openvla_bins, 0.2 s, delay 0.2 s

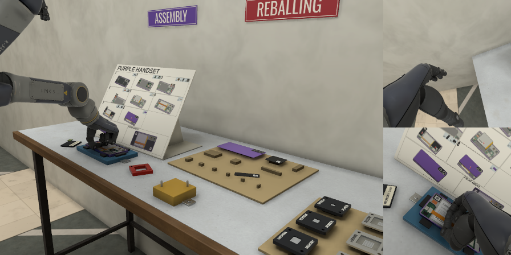R -293 71 991, -14 92 37, 60 -22 77, 0, tips 19 39 102, 20 50 104, 7 44 64, -10 41 57, -22 41 52. L -611 -434 1192, -1 97 25, -40 23 -89, 96, tips 15 12 123, 21 -106 124, 4 -106 125, -13 -107 122, -28 -104 102. Base. Camera 335, 1 -97 -25

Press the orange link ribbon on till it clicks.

128 120 126 128 128 128 1 128 128 128 128 128 128 128 128 128 128 128 128 128 128 128 128 128 129 128 128 128 255 128 128 128 128 128 128 128 128 128 128 128 128 128 128 128 128 128 128
